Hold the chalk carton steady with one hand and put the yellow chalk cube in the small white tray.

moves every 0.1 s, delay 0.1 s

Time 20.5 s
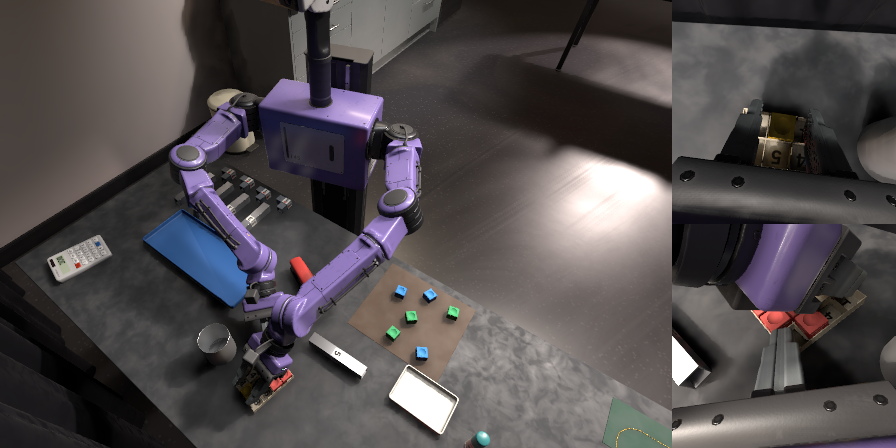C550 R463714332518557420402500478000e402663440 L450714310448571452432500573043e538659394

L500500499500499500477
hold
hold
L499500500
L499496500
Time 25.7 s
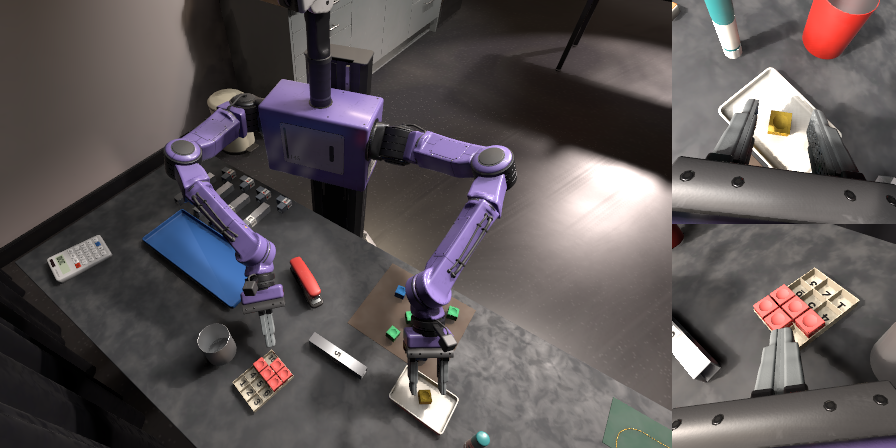C550 R463707336518557420402501478000e398659442 L549705310501571429400500498050e594645416

R494454531 L499455531
R495464525 L499465525
R497478515 L500479516
R498489508
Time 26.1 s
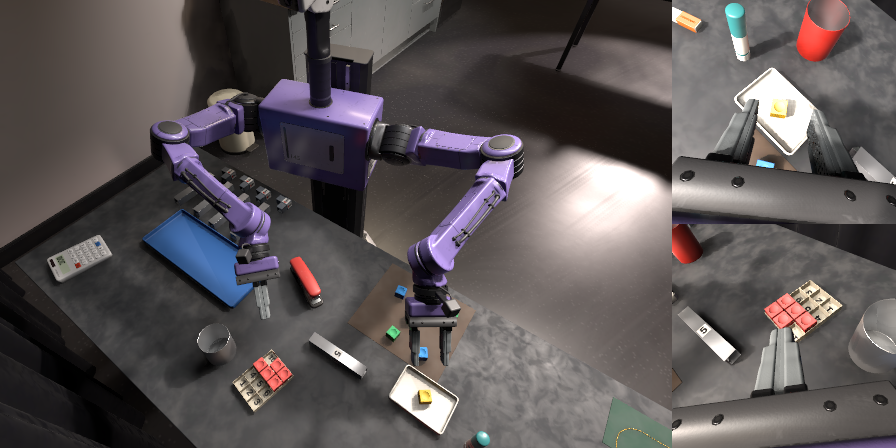C550 R461692345518557420402500478000e392649448 L549691319501570429400500498050e600644424

hold
hold
hold
R500500500500500500540
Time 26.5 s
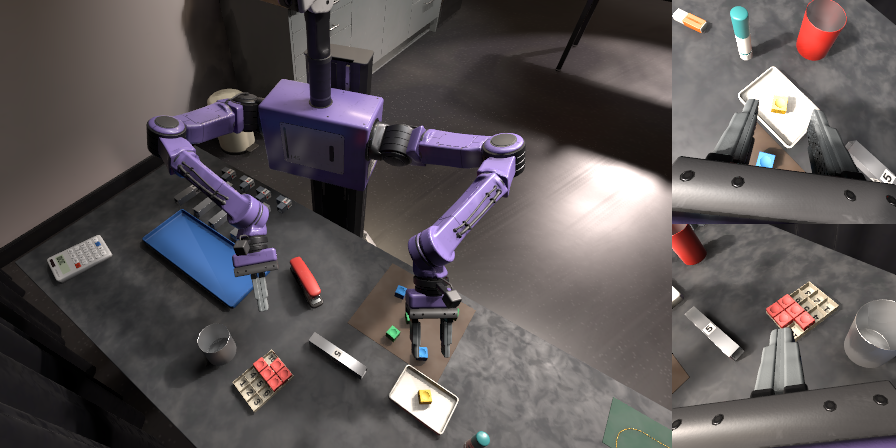C550 R460690347518557420402500478000e390648449 L549688321501571429400500498050e601644425

R500500500500500500540
R500500500500500500540
R500500500500500500517
hold
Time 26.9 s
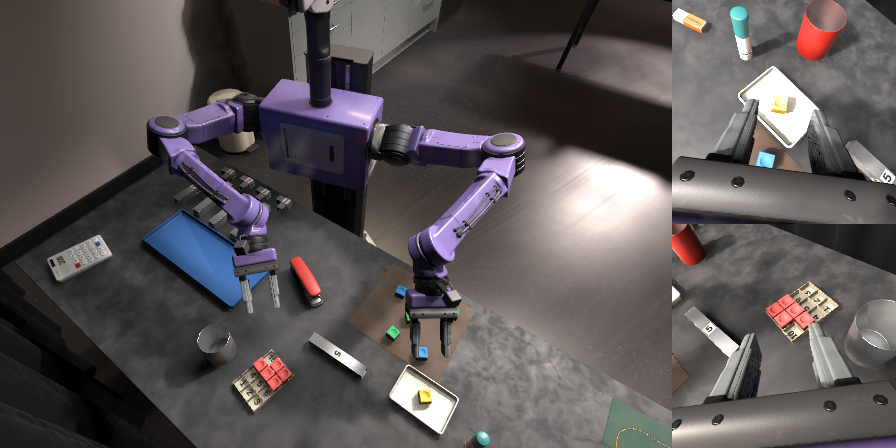C550 R460690347518558420402500478056e390648449 L549688321501571429400500498050e601644425

hold
hold
hold
hold
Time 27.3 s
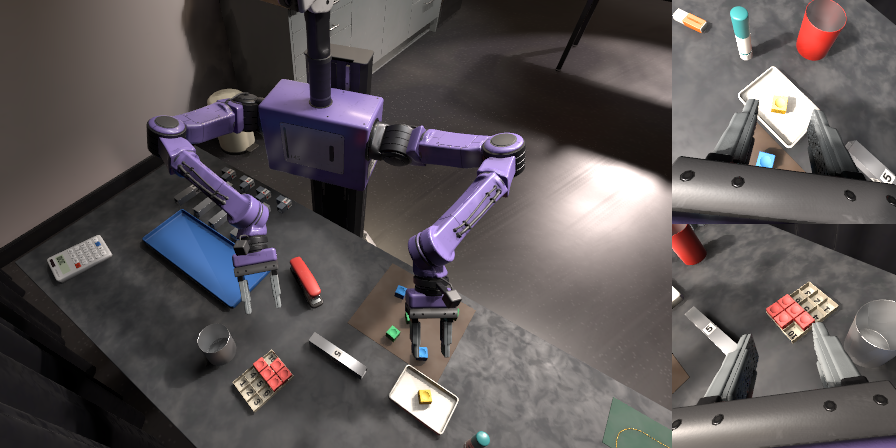C550 R460690347518557420402500478056e390648449 L549688321501571429400500498050e601644425

hold
hold
hold
hold
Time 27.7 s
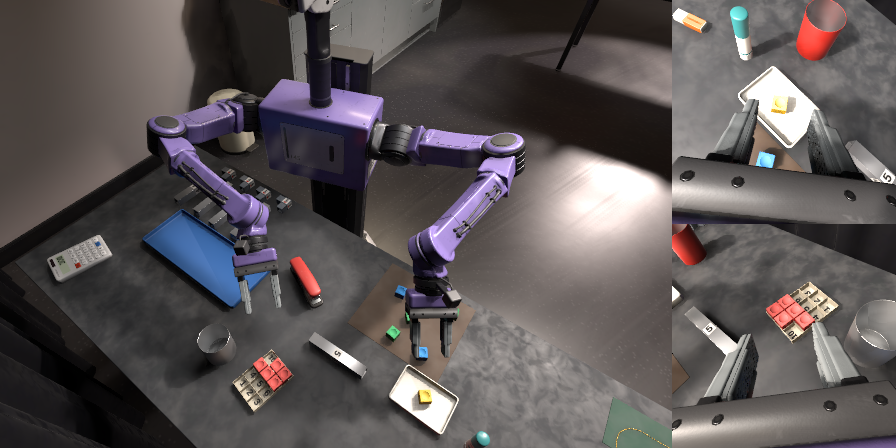C550 R460690347518557420402500478056e390648449 L549688321501571429400500498050e601644425

done
